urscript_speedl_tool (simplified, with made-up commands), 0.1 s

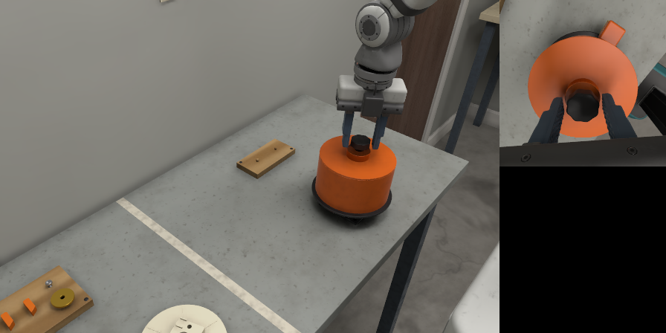R 213 472 711, -1 100 1, 100 1 -10, 44. Base. Camera 632, 1 60 80, 100 -1 0

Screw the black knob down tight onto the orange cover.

speedl(in_tool([0.000, 0.000, 0.000, 0.02, -0.01, -2.25]), a=5)
rq_move(153)
set_base([0.000, 0.000, 0.00])
